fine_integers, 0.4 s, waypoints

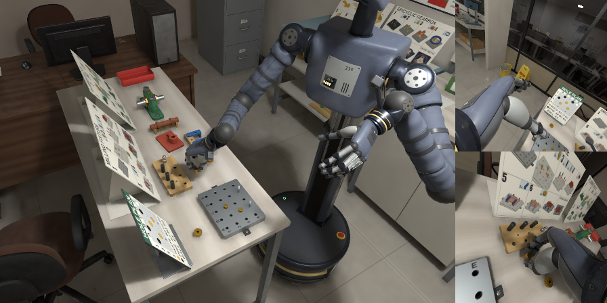R 554 -285 83, 1 0 -100, 42 -91 0, 8, tips 15 34 124, 24 56 126, 6 57 125, -10 42 56, -22 42 51. L 517 165 436, 46 -69 -56, -84 -55 -1, 96, tips 15 12 123, 21 -106 124, 4 -106 125, -13 -107 122, -28 -104 102. Camera 1145 386 995, -56 -48 -68, -68 74 3
55439,-28483,8272,30630,6825,82,773,1522,3390,12413,2399,5601,12589,620,5724,12522,-1033,4214,5594,-2193,4173,5060,51734,16485,43649,21473,-11727,11476,9600,1502,1196,12310,2112,-10564,12424,398,-10617,12530,-1256,-10691,12154,-2815,-10436,10223

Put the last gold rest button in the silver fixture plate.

54218,-19164,8062,29945,9569,-39,0,1599,4391,12079,2221,4999,12383,599,5306,12324,-1023,4361,5524,-2122,4093,5102,51733,16430,43648,21468,-11735,11473,9600,1501,1195,12310,2112,-10562,12425,398,-10616,12531,-1257,-10691,12154,-2815,-10435,10223
